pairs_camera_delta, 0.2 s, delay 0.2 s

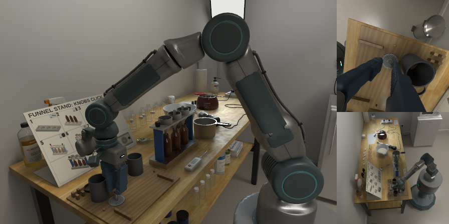R -176 237 702, 4 95 30, -83 -13 54, 26. Base. Camera 484, -4 -96 -29

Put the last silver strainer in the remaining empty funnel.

position x=+4 y=+22 z=+6 rotation rx=-0.3 ry=-0.5 rz=+0.2 grip=-5 | base forward=+0 left=+0 turn_left=+0.0
